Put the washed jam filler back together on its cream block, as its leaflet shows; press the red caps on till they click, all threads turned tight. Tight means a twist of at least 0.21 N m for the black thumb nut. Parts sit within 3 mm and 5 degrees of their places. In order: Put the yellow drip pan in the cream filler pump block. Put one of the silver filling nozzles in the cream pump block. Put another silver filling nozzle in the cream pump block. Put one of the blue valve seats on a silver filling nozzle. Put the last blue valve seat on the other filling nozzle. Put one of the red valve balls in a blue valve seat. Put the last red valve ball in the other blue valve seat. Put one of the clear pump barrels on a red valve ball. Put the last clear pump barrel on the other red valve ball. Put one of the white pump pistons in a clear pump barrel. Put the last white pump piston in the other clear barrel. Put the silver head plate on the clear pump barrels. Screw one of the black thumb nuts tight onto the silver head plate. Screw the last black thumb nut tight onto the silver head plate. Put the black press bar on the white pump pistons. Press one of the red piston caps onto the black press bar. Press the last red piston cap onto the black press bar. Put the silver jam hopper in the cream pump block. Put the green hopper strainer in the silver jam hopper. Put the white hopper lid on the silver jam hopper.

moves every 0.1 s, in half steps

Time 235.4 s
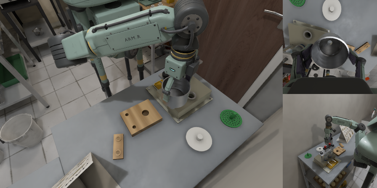C552 R523603335500600500434500425095e439570350

R606506552e592498466
R592512570e584508469
R574518575
R551520564
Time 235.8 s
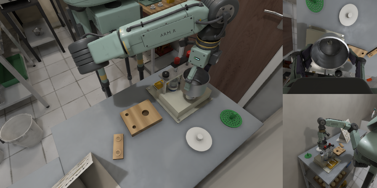C552 R544606349500600499434500425095e457570344

R526514540
hold
R500500500
hold
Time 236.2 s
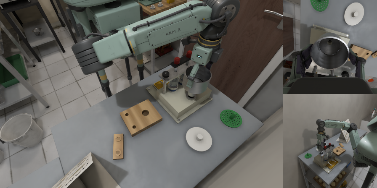C552 R546607353500600500434500425095e460570343

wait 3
R500500500
R500502500
R502506499
R500508500
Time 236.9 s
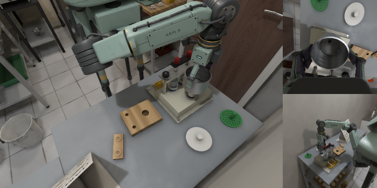C552 R546608352500600500434500425095e460571343

R500508500
R500508500
R500510500
R500510500
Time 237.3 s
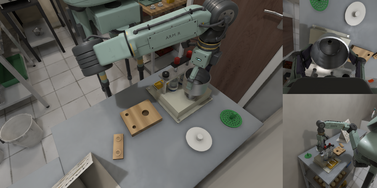C552 R546610353500600500434500425095e459572342

R500510500
R500510500
R500508500
R500508500
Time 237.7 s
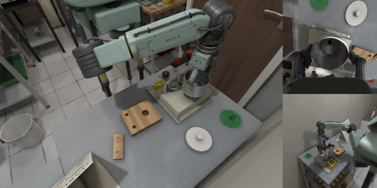C552 R546612352500600500434500425095e459573342

R500510500
R500510500
R500506500
hold
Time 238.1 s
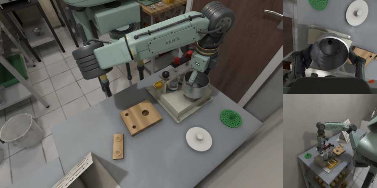C552 R546614353500600500434500425095e459574341

R500504500
hold
R500498500
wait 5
R500500500500500500513
hold
hold
hold
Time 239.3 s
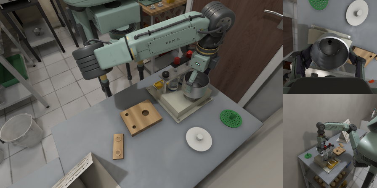C552 R547614353500600500434500425095e459574341

hold
hold
hold
hold
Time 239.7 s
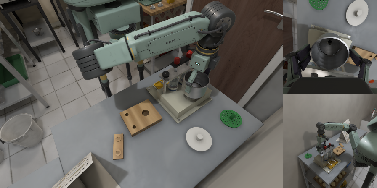C552 R547614353500600500434500425108e459574341

hold
hold
R500480500
R500458500
R502448499
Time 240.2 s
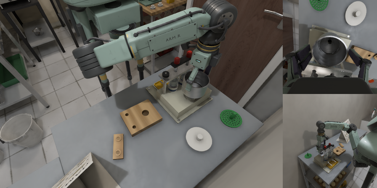C552 R547610352501600500434500425108e460572342

R510452493501500502460
R539468472500500500460e542482504
R571488452498500501460e569490500
R590514443498500501460e584506494
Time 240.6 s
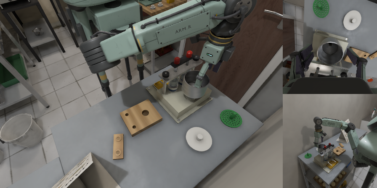C552 R554603347500600500434500425095e468569343

R595536447499500498460e587520492
R589554453499500498460e577528491
R587568460499500498460e576534493
R584580467499500498460
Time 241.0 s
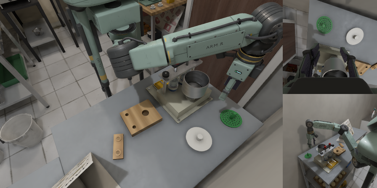C552 R573612337499600501434500425059e486575341

R579586473
R564580479
R548568485
R527542493e519516499
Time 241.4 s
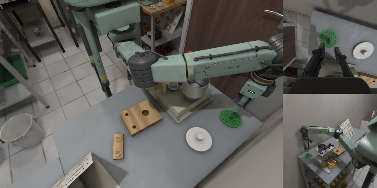C552 R587629332499600501433500425028e499584340

hold
hold
hold
hold
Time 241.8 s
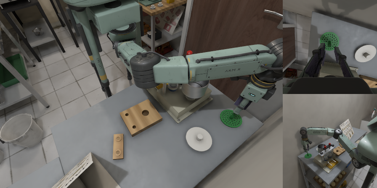C552 R588631332500600500434500425028e499584340

hold
hold
R502520499
R502542499500498500500
R500554500
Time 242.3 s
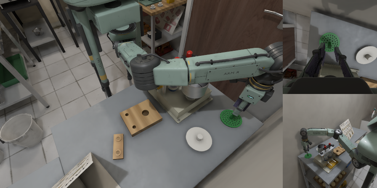C552 R588635332500600500434500425028e499586339

R500550500
R501540502
R500526500e498508497
R500514500
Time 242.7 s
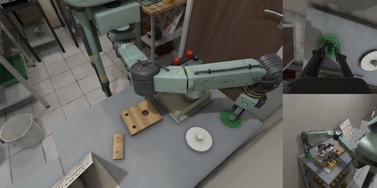C552 R588644332500600500434500425028e498591338

hold
hold
R500500500500500500472
hold
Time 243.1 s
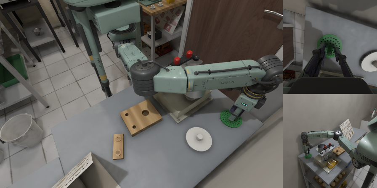C552 R588644332500600500434500425026e498590338

hold
hold
hold
hold
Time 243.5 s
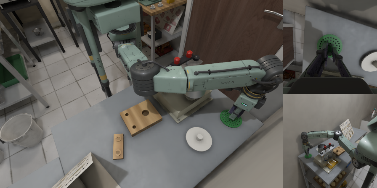C552 R588644332500600500434500425012e498590338

hold
hold
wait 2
R500468500
R498434501
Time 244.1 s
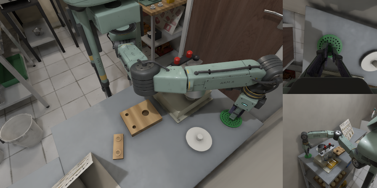C552 R588642332500600500434500425011e498590338

R495402503e503452518
R490388507e503442522
R481378511e497440524
R471382518e489446523
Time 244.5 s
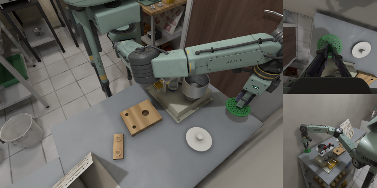C552 R586619333500600500434500425012e498579342

R456388524e474446519
R440402533e457450516
R420426543e434458508
R404448551e415468502
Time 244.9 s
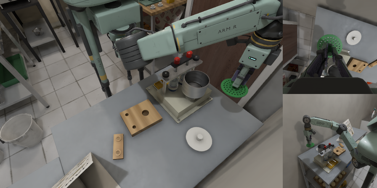C552 R574598340501600499434500425012e488568345

R395474553e401480499
R393494550e398492499
R401514541
R419524528
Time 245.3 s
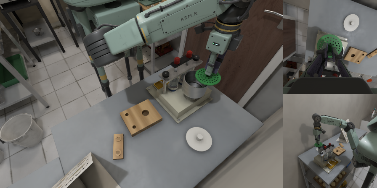C552 R554595350501600499434500425012e467566345

R454522515
R483510504
hold
hold
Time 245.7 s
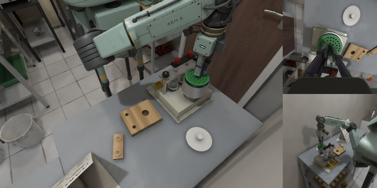C552 R546598353500600500434500425011e462568344

hold
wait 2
R500502500
R502504499
R502506499
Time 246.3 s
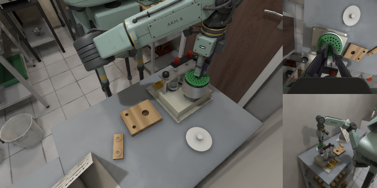C552 R546599352500600500434500425011e462568344

R500508500
R500508500
R500508500
R500508500
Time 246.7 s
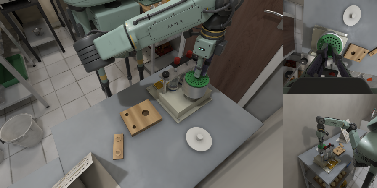C552 R547600352500600500434500425011e462569344

R500508500
R499506498
hold
hold
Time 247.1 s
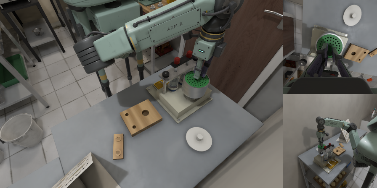C552 R546602352500600500434500425011e461570343

hold
R501518502
R501536502e494510495
R500546500e493514493
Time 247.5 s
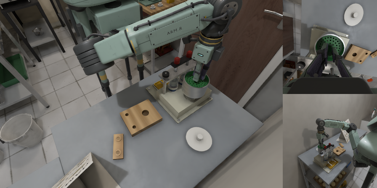C552 R547607352500600500434500425011e461571343

R499546498e491518491
R500538500e494516492
R500528500
R498518501
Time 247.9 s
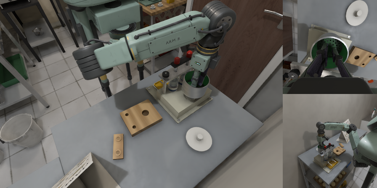C552 R546614352500600500434500425011e459574341

R500512500
hold
hold
R500502500501500502510
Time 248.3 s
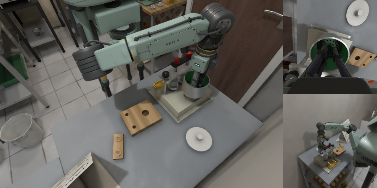C552 R546615352500600500434500425012e459574341

hold
hold
hold
hold
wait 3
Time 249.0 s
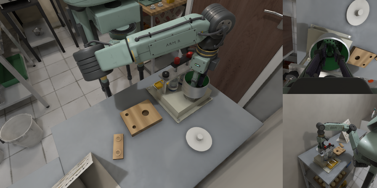C552 R546615352500600501434500425022e459575341

R500476500
R500454500
R502442499
R505446487500500500515e509476513
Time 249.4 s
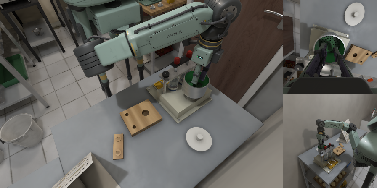C552 R546607352500600501434500425022e461572342

R516454450499500498500e520482508
R526466413497500500500e532496500
R526496388e533512491
R518524384e524524485
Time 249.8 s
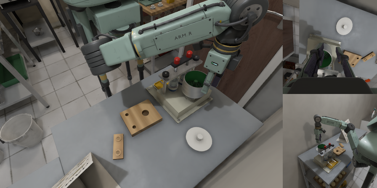C552 R551601333500600500434500425037e466571342

R504554389e508538480
R495580403e493548476
R486600419e483556476
R483610436e477558477
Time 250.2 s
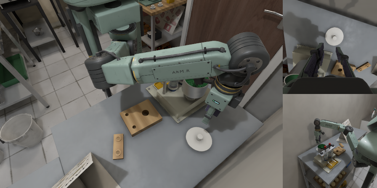C552 R550618314500600500434500425037e467580338

R486608456500500500500e477554482
R491590474e481544487
R495554489
hold
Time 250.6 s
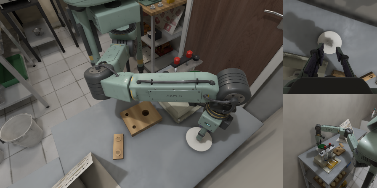C552 R548634309500600500434500425037e463589335

hold
hold
hold
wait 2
R500530500
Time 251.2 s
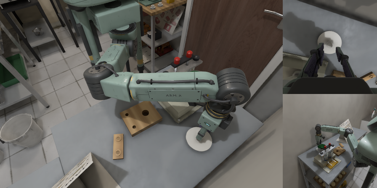C552 R548634309500600500434500425037e463589335

R500560500
R500564500
R500546500e495518496
R501522502
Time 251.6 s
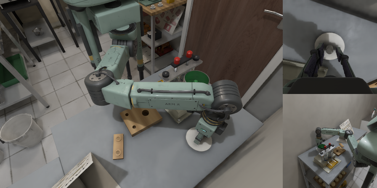C552 R548645309500600500434500425037e462595333

R500508500
hold
R500500500500500500463
hold
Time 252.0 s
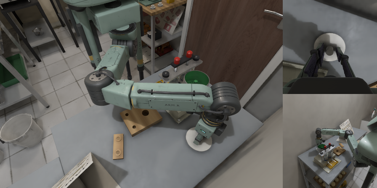C552 R548646309500600500434500425037e462595333

hold
hold
hold
hold
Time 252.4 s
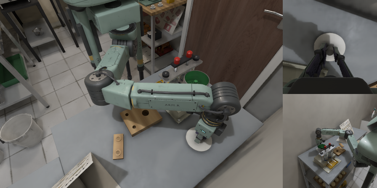C552 R548646309500600500434500425020e462595333

hold
hold
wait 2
R500472500
R500440500
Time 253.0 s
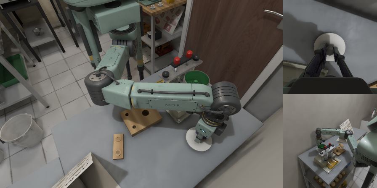C552 R548644309500600500434500425020e462594333

R499408506e508454511
R498388511e510442517
R498380518e514440520
R497382527e512444521
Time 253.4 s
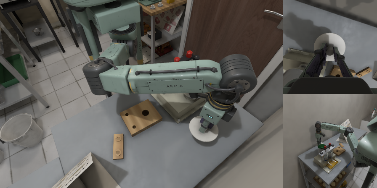C552 R548622312500600500434500425020e464584336

R496386542e509444523
R493398559e503448525
R492416582e495454523
R492438599e489460523
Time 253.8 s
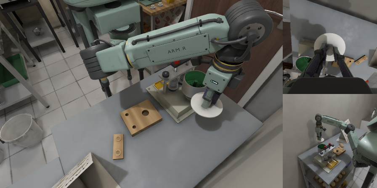C552 R547602321500600500434500425020e464572341

R495470610e486470518
R500496613e485480513
R502518599e490492507
R503528584e494498502
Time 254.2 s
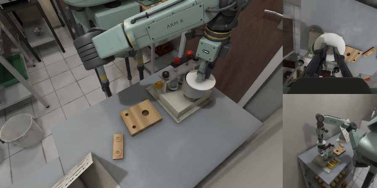C552 R546597347500600499434499425020e462567345

R501522546
R500508514
hold
hold
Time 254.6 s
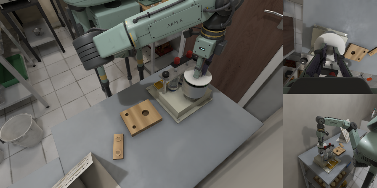C552 R546600353500600500434500425020e461567345

hold
hold
R500500500
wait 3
R500504500
R501506502
R500510500
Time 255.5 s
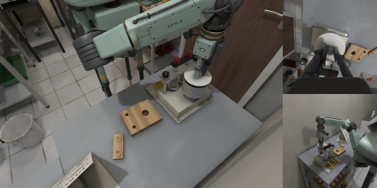C552 R546601353500600500434500425020e461568344

R500510500
R500512500
R500512500
R500512500
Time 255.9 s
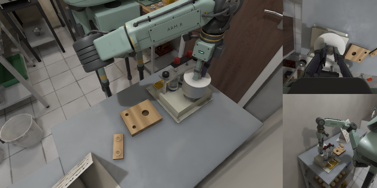C552 R546603353500600500434500425020e461569344

R500508500
hold
hold
R500502500501500502513
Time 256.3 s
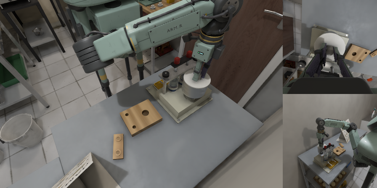C552 R546604353500600500434500425021e461569344

hold
R500500500
hold
hold
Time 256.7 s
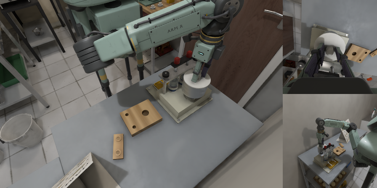C552 R546604353499600500434500425033e461569343

R500478500
R498454501
R494434509
R485428523502500499527e509490506
